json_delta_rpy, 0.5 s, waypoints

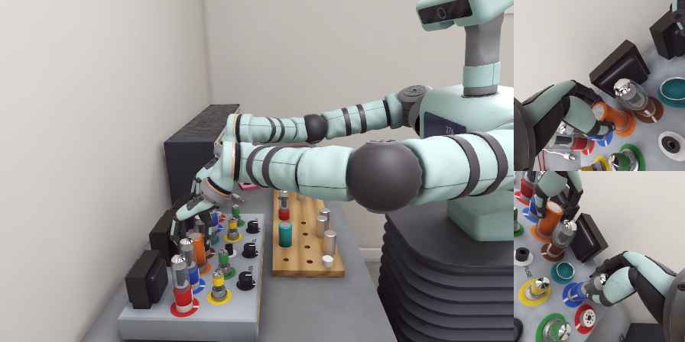R 661 -12 137, 0 2 -100, 93 38 0, 21, tips 12 21 104, 20 54 105, 3 55 105. L 667 155 122, 0 0 -100, -99 -17 0, 28, tips 13 -16 105, 18 -56 105, 3 -55 105. Base. Camera 500 734 494, 5 -94 -35, -100 -4 -3

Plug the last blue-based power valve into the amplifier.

{"right": {"position": {"x": 0.9, "y": -0.4, "z": -1.3}, "grip": 0.07, "thumb": {"thumb_x": 3.7, "thumb_y": 26.1, "thumb_z": -9.6}, "index": {"index_x": -2.3, "index_y": -17.0, "index_z": -6.2}, "middle": {"middle_x": 0.6, "middle_y": -8.8, "middle_z": -3.1}}, "left": {"position": {"x": 0.3, "y": 0.4, "z": -1.0}, "grip": 0.39, "thumb": {"thumb_x": 0.0, "thumb_y": 1.2, "thumb_z": 0.0}, "index": {"index_x": -0.3, "index_y": -2.5, "index_z": 0.0}, "middle": {"middle_x": -0.1, "middle_y": -2.3, "middle_z": 0.1}}, "base": {"forward": 0.1, "left": 0.0, "turn_left": 0.0}}
